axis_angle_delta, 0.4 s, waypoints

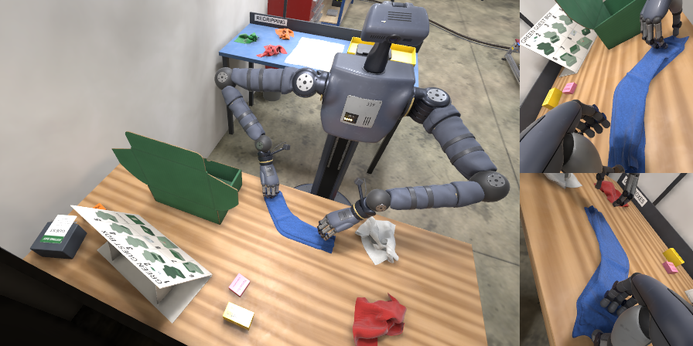R 320 -268 24, 0 0 -100, 83 56 0, 34, tips 15 23 124, 21 71 125, 4 71 125, -13 72 121, -28 74 109. L 470 4 87, 1 0 -100, -41 91 0, 56, tips 15 -12 124, 21 -83 125, 4 -83 125, -13 -83 122, -28 -84 109. Base. Camera 1003 -134 962, -62 -18 -76, -30 95 2

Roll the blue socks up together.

right position: 0.2 0.1 -0.6; gripper: 3.3; thumb: 0.0 0.0 0.0; index: 0.0 0.0 0.0; middle: 0.0 0.0 0.1; ring: 0.0 0.0 0.0; little: 0.0 0.0 0.0
left position: -2.5 2.5 0.3; rotation: -0.88 -0.28 -0.39 16.4; index: 0.0 -0.1 0.0; middle: 0.0 0.0 0.0; ring: 0.0 0.0 0.0; little: 0.0 0.0 0.0
base: 0.0 0.0 0.0
